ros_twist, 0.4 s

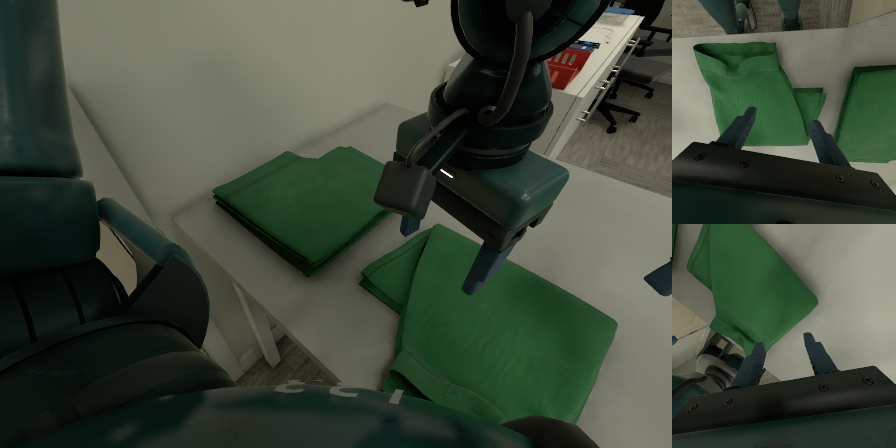R 415 -132 942, -18 19 -96, 68 -69 -26, 54. L 310 71 951, 7 -3 -100, 39 92 0, 75. Base. Head 35 45. Camera 97 47 1175, 58 40 -71, 57 -82 0

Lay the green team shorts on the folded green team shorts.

right_twist: {linear: {x: 0.000, y: 0.000, z: 0.000}, angular: {x: 0.00, y: 0.00, z: 0.00}}
right_gripper: {position: 0.054}
left_twist: {linear: {x: 0.000, y: 0.000, z: 0.000}, angular: {x: 0.00, y: 0.00, z: 0.00}}
left_gripper: {position: 0.075}
cmd_vel: {linear: {x: 0.001, y: -0.040}, angular: {z: 0.436}}
head: {pan: 0.00, tilt: 0.00}
